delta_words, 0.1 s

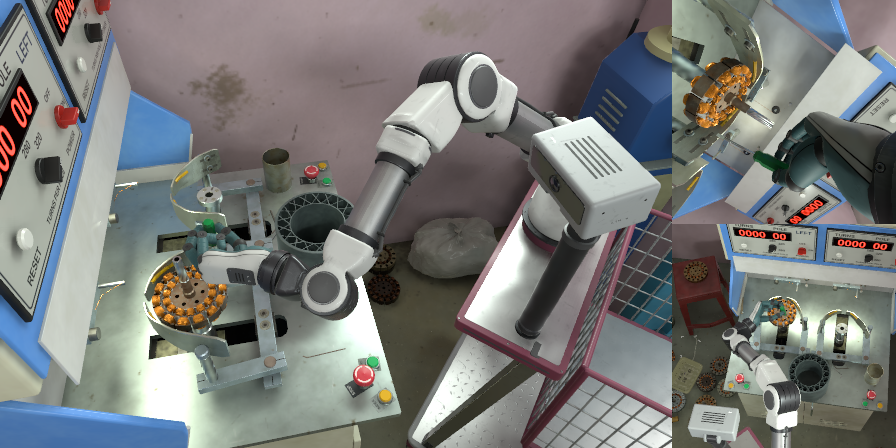R -203 578 520, -46 3 89, -89 0 -46, 13, tips 16 31 125, 24 59 126, 7 59 126, -10 43 55. Camera 877, 0 73 68, 100 0 0

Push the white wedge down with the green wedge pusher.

R left 1 down 11 near 1 tipaway 0 close 13t501515496i499492498m499493497r500499501
